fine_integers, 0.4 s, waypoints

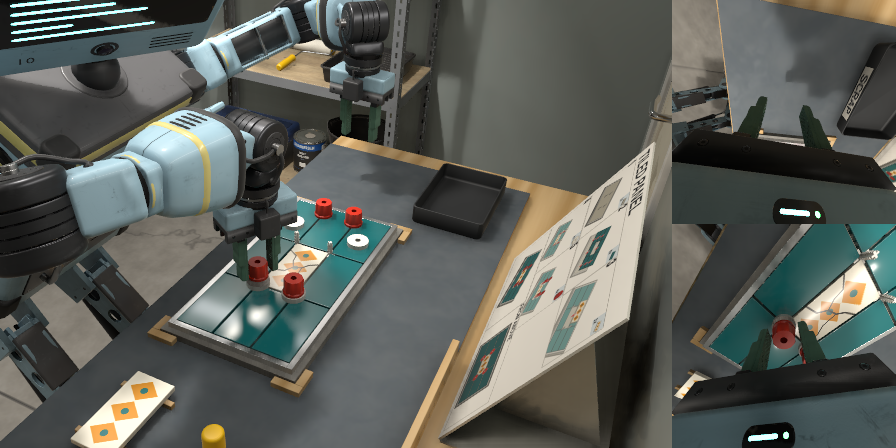R 448 -49 68, 0 0 -100, 51 86 0, 39. L 433 347 122, 1 1 -100, 100 -8 1, 47. Base. Camera 873 -708 666, -34 76 -55, 90 44 4
44843,-4916,6782,8273,30300,6,3868,43341,34741,12154,23088,21303,158,4664,0,0,0

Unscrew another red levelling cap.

44836,-4962,6766,21018,23421,77,0,43344,34711,12125,23090,21304,155,4664,-2,1,0
